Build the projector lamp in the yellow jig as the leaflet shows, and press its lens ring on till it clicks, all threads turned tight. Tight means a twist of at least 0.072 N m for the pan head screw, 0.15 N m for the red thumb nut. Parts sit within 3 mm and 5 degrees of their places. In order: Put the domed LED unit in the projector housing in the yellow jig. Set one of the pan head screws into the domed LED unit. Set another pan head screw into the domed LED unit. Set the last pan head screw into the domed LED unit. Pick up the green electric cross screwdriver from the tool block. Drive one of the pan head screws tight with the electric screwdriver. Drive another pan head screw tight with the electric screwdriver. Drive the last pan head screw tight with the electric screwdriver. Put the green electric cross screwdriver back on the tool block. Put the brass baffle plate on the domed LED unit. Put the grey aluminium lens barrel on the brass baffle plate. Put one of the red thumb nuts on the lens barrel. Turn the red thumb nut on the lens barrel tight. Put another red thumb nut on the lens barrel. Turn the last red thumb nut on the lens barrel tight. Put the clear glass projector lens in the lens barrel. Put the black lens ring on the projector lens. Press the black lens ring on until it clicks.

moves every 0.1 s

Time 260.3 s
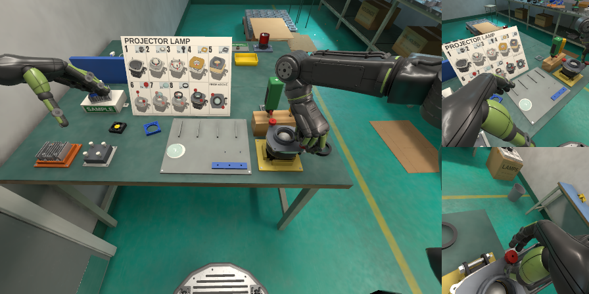C551 R562607341500600500557500418031t515524624i524570626m507570625r490540566l479539559e590540305 L426566333554582480465500406096t515512623i521394624m504394625r487393622l472396602e371564258 E499551

R501499499500501500500
R501499499500503500500i500494500m500495500
R501500499501507500500m500499500
R501500499501512500500t501506499i499496499m499498499r500500499l500500499
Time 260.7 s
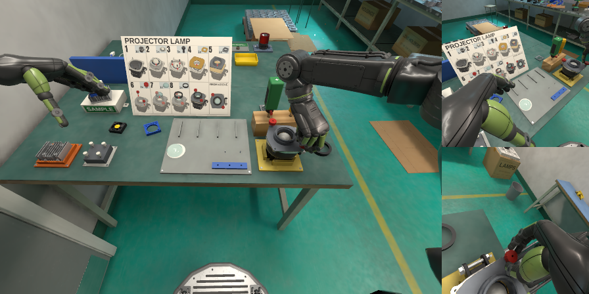C551 R562607341500600501552501415021t515528624i524564626m507565625r490540566l479539559e590541305 L426566333554582480465500406096t515512623i521394624m504394625r487393622l472396602e371564258 E499551

R501500499500522500500t501510497i499495498m499496498r500500497l500500497e501502499
R501500499500533500500l501500497
R501499499500544500500i499495498m500496499r500500497
R501500498500551500500t502508498r500500497l501501498e518507490
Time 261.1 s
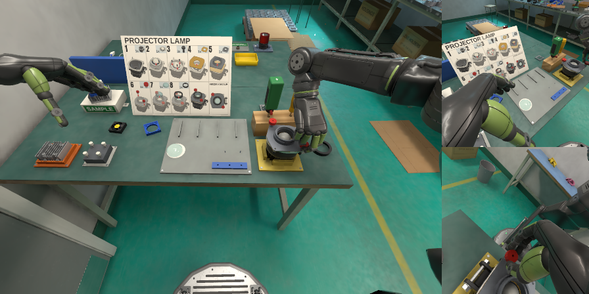C551 R562606341500600501508501400018t514530624i524563625m506563624r490540563l479539557e592543304 L425565333554582480465500406096t515512623i521394624m504394625r487393622l472396602e371564258 E499551

R502500498501554500500i499494499l501500498
R501499498501556500500t502507499i499496499m500499500r500500497l500500498e531503480
R501500498500556500500r500500497l500500498e534500474
R501500498500556500500t502509498i499496499m500498500l500500498
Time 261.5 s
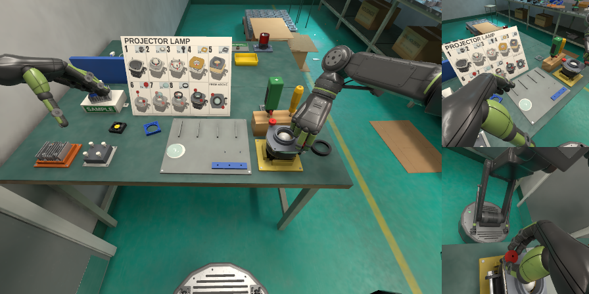C551 R563607342500600501433501426018t514530624i524562625m506563624r490540560l479539554e604544296 L425565333554582480465500406096t515512623i521394624m504394625r487393622l472396602e370564258 E499551

R501500498501555500500t502510497m500497499r500501498l500501498e537497464
R501500498501555500500t502511497i499495499r500501498
R500501498501556500500l500501499
R500501498501554500500r500501499l500501499e525494463
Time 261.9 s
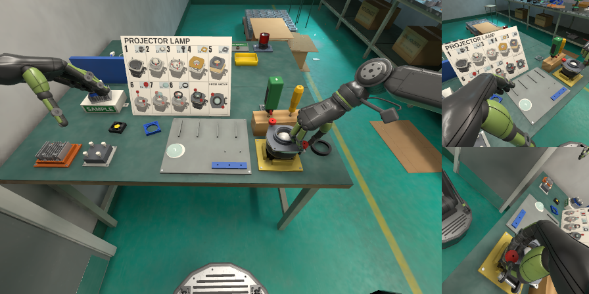C551 R563606342500600501400500500018t514530624i524562625m506563624r490541557l479540552e619543280 L425565333554582480465500406096t515512623i521394624m504394625r487393622l472396602e370564258 E499551

R500500498501547500500
R500501498500541499500
R500501499500537499500t504510498m500496499r499501499l500501499
R501501498501534499500
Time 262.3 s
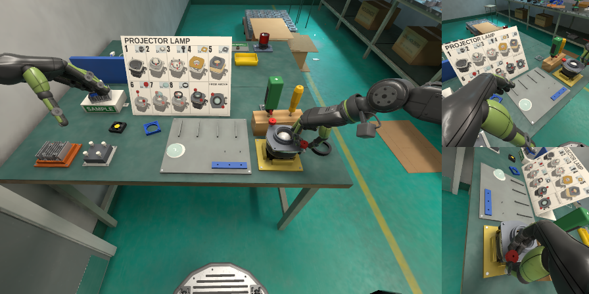C551 R563606342500600500419500559018t514530624i524562625m506563624r490541557l478541551e625539270 L425565334554582480465500406096t515512623i521394624m504394625r487393622l472396602e370564258 E499551

R501501498501533499500e504497491
R500501498500532499500e504506495
R500501499500533499500e502514501
R500501499501536499500t503509498r500501500e500514505
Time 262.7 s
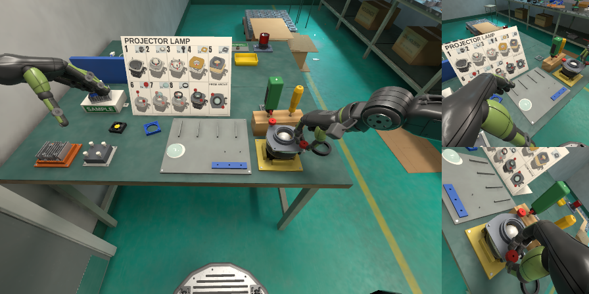C551 R563607341500600500456500590017t514531624i524563625m506563625r490542556l478542551e626541268 L425566334554582480465500406096t515512623i521394624m504394625r487393622l472396602e370564258 E499551

R500500500501539499500t503508498m500497499
R500500500501544499500t503507498i499495499
R500500500501549499500i499496499
R500500500501553499500
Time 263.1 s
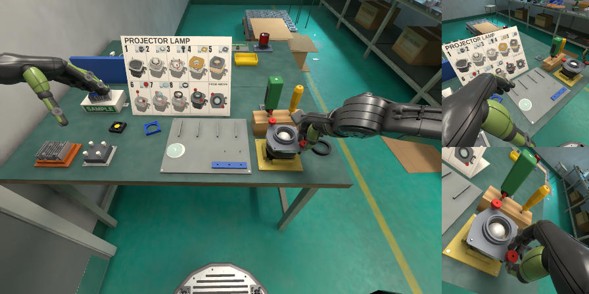C551 R563606342499600501518499598018t514530624i524562626m506563625r490543556l478542551e622542276 L425565334554582480465500406096t515512623i521394624m504394625r487393622l472396602e370564259 E499551

R500500500500555499500
R500499501500555499500t503510497i499495498e461499545
R500499500500555499500t503511497m500496498
R500500500499555499500e460492534
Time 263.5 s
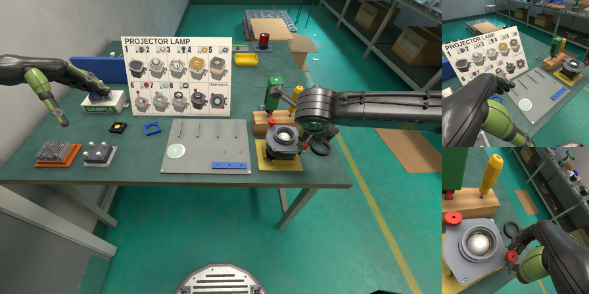C551 R563607342499600501584501555018t514530624i524562625m506563625r490543556l478542551e608543293 L425566334554582480465500406096t515512623i521394624m504394625r487393622l472396602e371564258 E499551

R499500500499556499500e456479530
R500498499499556498500e458476524
R500498499499555498500e466483517
R500499500499546499500e474490512
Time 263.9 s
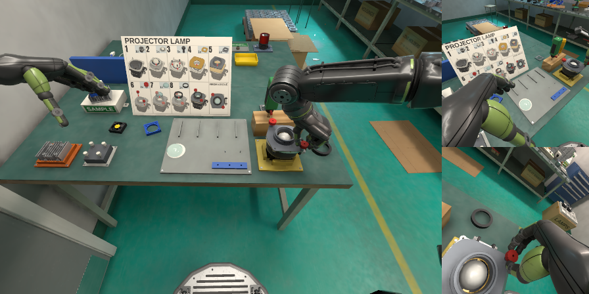C551 R562607341499600500597501476018t515531624i524563625m506563624r490543556l478542551e593534303 L426566334554582480465500406096t515512623i521394624m504394625r487393622l472396602e371564258 E499551

R500499499499532500500e480488507
R500499498499522500500e475474504
R500499499500517500500t503508498e471470503
R501498499500510499500t502506499i499495499m500497499
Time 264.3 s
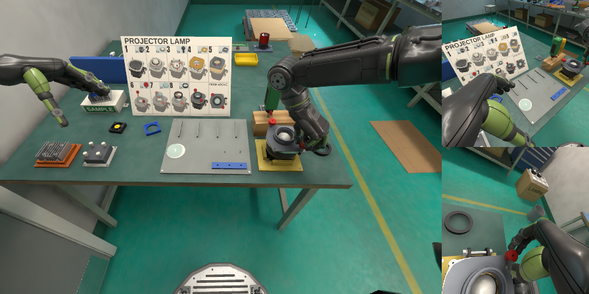C551 R562607341499600500581501441018t516531624i524564625m506563624r490543556l478542551e582525305 L425566333554582480465500406096t515512623i521394624m504394625r487393622l472396602e370564258 E499551

R501498499500503500500i499494499
R501499499t501506499
hold
Rt501504499i499497499m500498499
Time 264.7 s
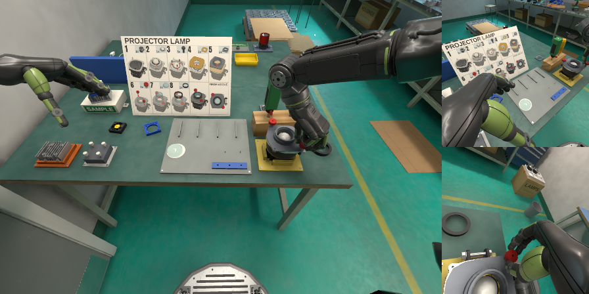C551 R562607341499600500579501439018t516530624i524563626m506563624r490543556l478542551e581524305 L426566333554582480465500406096t515512623i521394624m504394625r487393622l472396602e370564258 E499551

Rt500501500i500499500m500499500
R501499499500497500500t500499500i500502500m500502500
R501499499500489500500t500496500i500504500m500504500e498495499
R501499499500480500500t500496500i500505500m500505500
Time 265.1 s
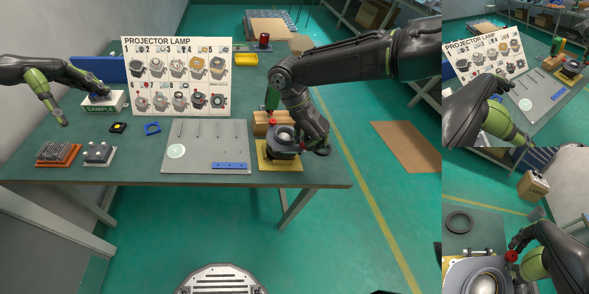C551 R562607341499600500585500448024t516528624i524566626m506566625r490543556l478542551e581523304 L426566333554582480465500406096t515512623i521394624m504394625r487393622l472396602e371564258 E499551

R501499499500468500500e509497495
R502500499500458501500t500498500m500501500r500499504l500499501e523505492
R502500499500450501500t500498500l501498505e534511488
R502500499501446501500m500500501r500497504l500498504e539515484
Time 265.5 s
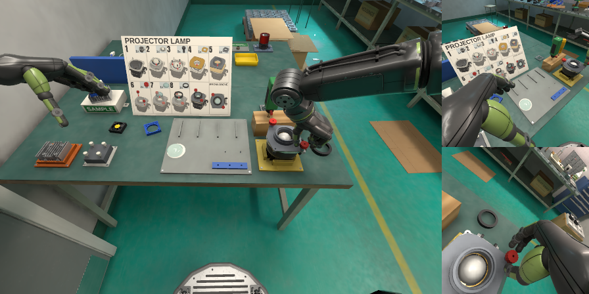C551 R562607341499600499599501511029t515525624i524569626m506569625r490542560l478540553e590524301 L426566333554582480465500406096t515512623i521394624m504394625r487393622l472396602e371564258 E499551

R501499499501445501500i499500499r500499505l501498506e542516479
R501499499501445500500m500501500r500499505e543515474
R501499499501445500500r500500504l501499504e546519467
R501500499501445500500
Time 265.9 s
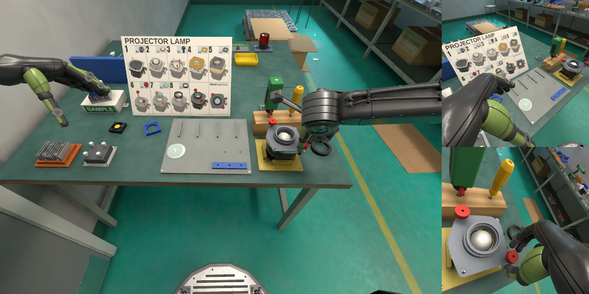C551 R562607341500600500560500580030t515525624i523569625m506569625r490540565l479539559e609531290 L425566333554582480465500406096t515512623i521394624m504394625r487393622l472396602e371564258 E499551

R502500499500444500500r500500501
R502499499500446500500r500500501
R502499499500452500500
R501500500500457500500e516505474
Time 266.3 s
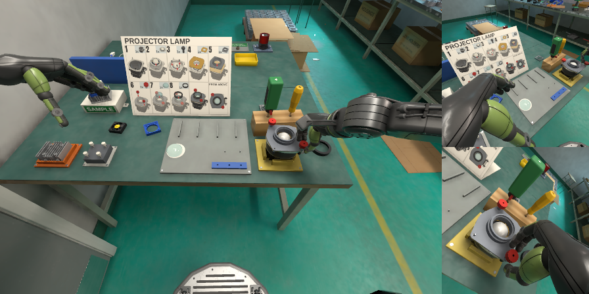C551 R562607341501600501488499599030t515525624i523569625m506570625r490540566l479539559e623537273 L425565334554582480465500406096t515512623i521394624m504394625r487393622l472396602e370564258 E499551

R501500500499461501500
R501499500499465501500
R501499500500468501500
R501499499500469500500e502510499
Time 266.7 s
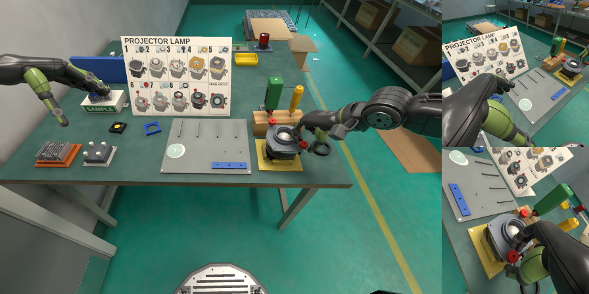C551 R563607342500600500441500581030t515525624i523569625m506570625r490540566l479539559e626538268 L425566334554582480465500406096t515512623i521394624m504394625r487393622l472396602e370564258 E499551

R501499499500468500500e502519502
R501500499500466500500e500520506
R500499499500465500500e496518512
R499499499500460501500e493519517
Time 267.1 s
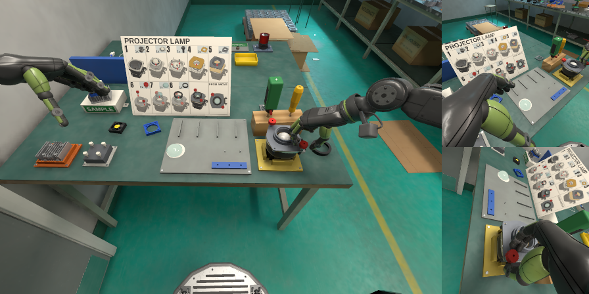C551 R563607342501600501410501543030t515525624i523569625m506570625r490540566l479539559e625545271 L425565334554582480465500406096t515512623i521394624m504394625r487393622l472396602e370564258 E499551

R500499499500453501500
R500499499500447501500
R499498500500444501500
R499498499500447500500e469503539
